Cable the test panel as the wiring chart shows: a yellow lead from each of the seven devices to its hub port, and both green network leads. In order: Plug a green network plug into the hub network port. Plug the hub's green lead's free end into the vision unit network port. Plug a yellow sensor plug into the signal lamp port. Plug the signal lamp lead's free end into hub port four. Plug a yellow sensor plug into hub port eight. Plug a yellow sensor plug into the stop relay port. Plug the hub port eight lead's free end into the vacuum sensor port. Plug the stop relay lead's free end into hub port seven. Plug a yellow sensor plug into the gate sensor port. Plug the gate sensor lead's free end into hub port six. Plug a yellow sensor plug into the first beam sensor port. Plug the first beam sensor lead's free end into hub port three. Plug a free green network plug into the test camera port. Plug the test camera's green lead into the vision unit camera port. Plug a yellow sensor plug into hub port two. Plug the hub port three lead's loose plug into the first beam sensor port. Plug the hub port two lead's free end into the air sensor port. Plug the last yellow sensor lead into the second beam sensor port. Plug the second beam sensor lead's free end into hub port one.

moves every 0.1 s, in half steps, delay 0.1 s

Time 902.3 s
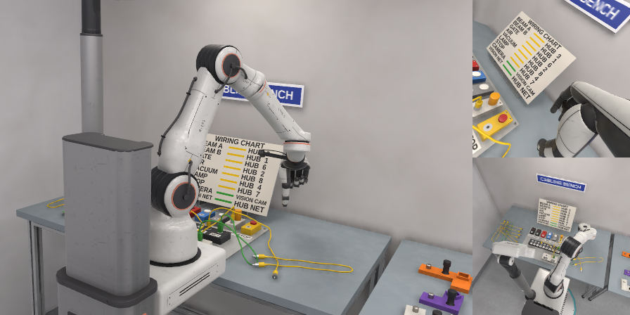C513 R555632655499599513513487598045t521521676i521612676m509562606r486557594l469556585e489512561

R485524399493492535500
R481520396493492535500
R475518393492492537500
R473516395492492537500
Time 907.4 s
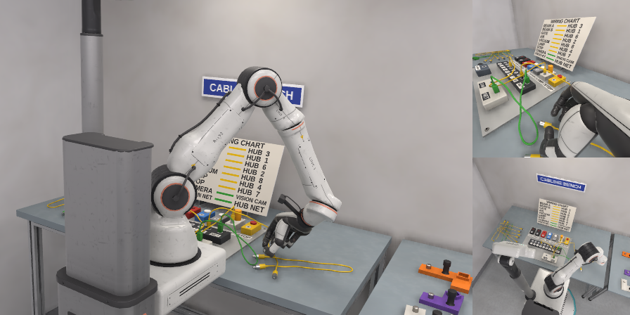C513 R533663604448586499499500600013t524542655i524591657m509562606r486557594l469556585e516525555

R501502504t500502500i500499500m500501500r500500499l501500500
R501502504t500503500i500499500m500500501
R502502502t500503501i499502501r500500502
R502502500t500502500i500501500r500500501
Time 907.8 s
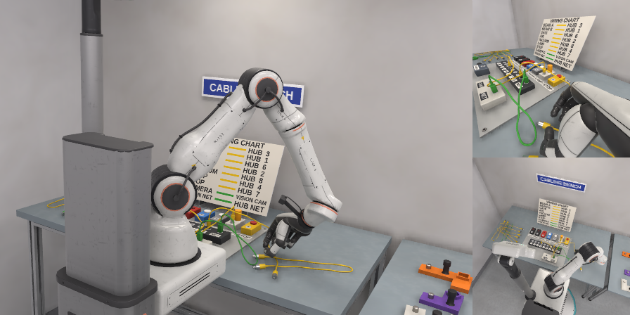C513 R534664605448586499499500600013t524541654i525589656m509562605r486557593l470556584e517526555

hold
R500500500t500501500
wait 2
R498498500
R496500499
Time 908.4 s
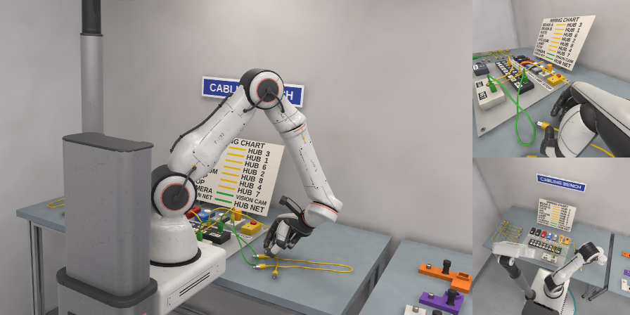C513 R535664605448586499499500600012t524543654i525590656m509561605r486557594l470556585e517526556

R492504499
R488510498
R484518500
R484524500502500500500
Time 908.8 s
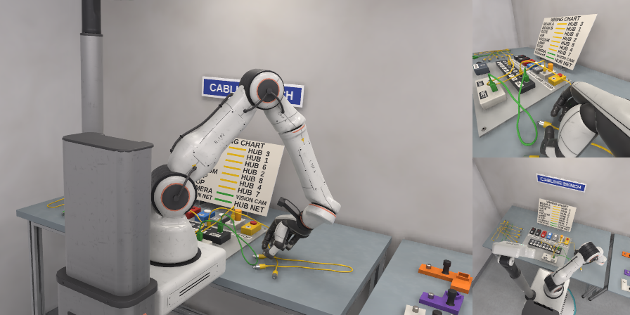C513 R533666605448586499499500600012t524543654i525590656m509561605r486557594l470556585e517526556

R488524500
R494520499
R498514500
R498508498
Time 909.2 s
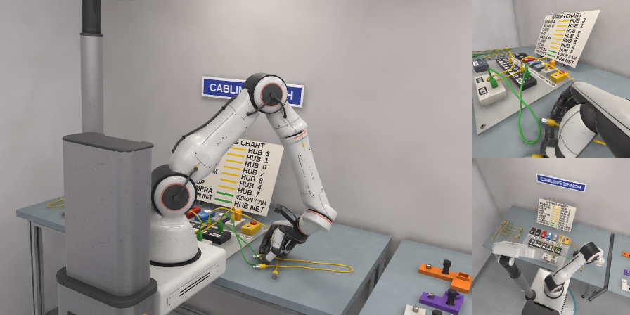C513 R531671605448585500499499600012t524543654i525590656m509561605r486557594l470556585e520529557

hold
R498502500
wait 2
Rt499502501i500498501
Rt499504501i500496501
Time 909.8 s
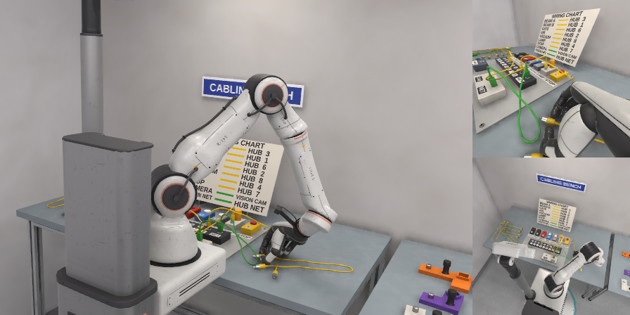C513 R531672605448586500499500600011t525543654i525590656m509561605r486557594l470556585e521530557

Ri500496500
Rt499504500i500495500
Ri500495500
Rt499503500i501495500
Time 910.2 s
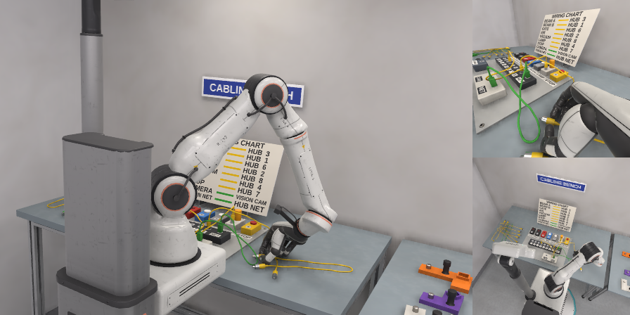C513 R531672605448586500499500600006t525547655i525586656m509561605r486557594l470556585e521530557

Rt499503500i501495500
Rt499498500i500499500
Rt499501499i500499499m500500499r500500499l500500499
Rt499503499i500497498m500500496r500500496l500500496
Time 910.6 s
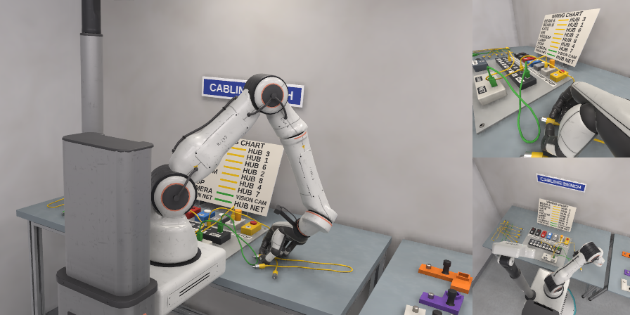C513 R531672605448586500499500600002t525548654i526582657m509561605r486557594l470556585e521530557

Rt500505498i501495497m500500495
Ri501496498m500500495r500500496l501501496
Rt500506498i501495498m500500495r500500496l501501496
Rm500500496r500500496
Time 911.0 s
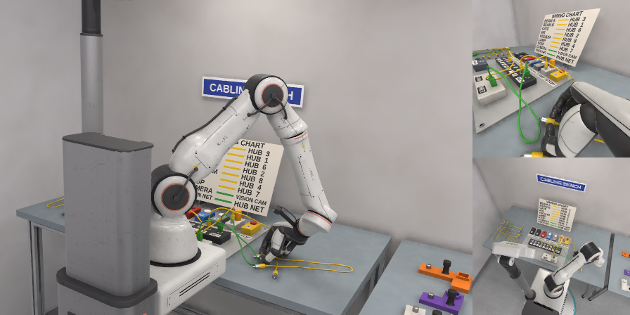C513 R531672605448586500499500600001t525549653i526581656m509562600r486557590l470556581e521530557

Rm500500496r500501496l500501497
Rt500507498i501493497m500500496r500501496l500501497
R498498500t501515494i502486493m500501496l500501497
R498492500t502522490i504480488r499501497
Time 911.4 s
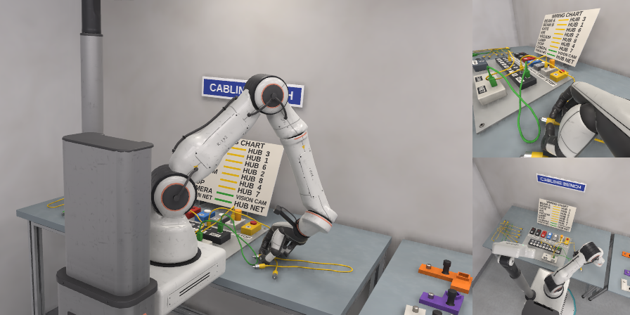C513 R531672605448586500499500600001t525549654i526580656m509562595r486557584l470558576e521530557

R498480500t502522489i504480488m500501497r499502498l500501498
R498466500t502518492i503482491m500501497r499502498l500501498
R498448502503496496500t501514494i502486493m500501496r500501497l500501497
R497432508505494493500t501510496i497490496m500501497r500501497
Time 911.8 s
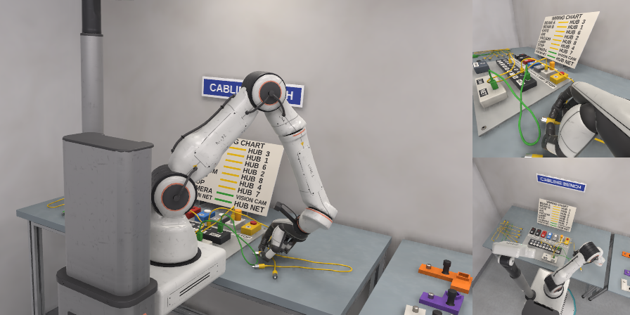C513 R531668605448586500499499600000t525550654i531580656m509563590r486559581l469559573e518527556

R493414517510490487500t505513493i494490494r500502498
R490406527517482482500t505516492i501487493m500501500
R489408537524476475500t505518490i503485491m500500501l500500501
R486422542527472470500t504520489i504483490
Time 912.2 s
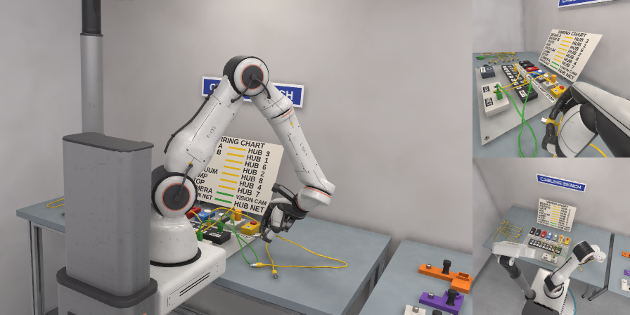C513 R531651609458590503491492599001t524550655i526579656m509564588r486561579l469560571e504517554

R485436546529470468500t504522488i504481488
R485450546531470468500t504523488i504480488
R487464545531470468500
R487474545531472468500
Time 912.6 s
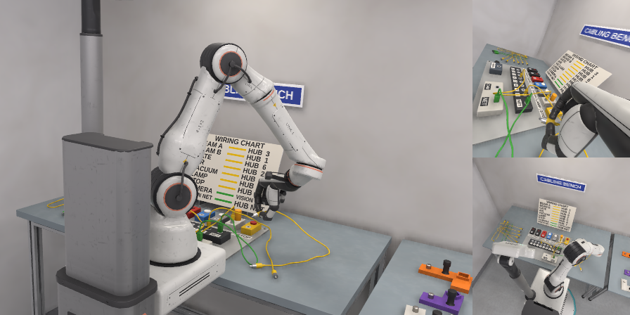C513 R529637620479597515466479591000t525550654i526579656m509564588r486561579l468560572e491511551

R487478545529472470500
R488480543529472470500
R488480543529472468500
R486480540529472468500
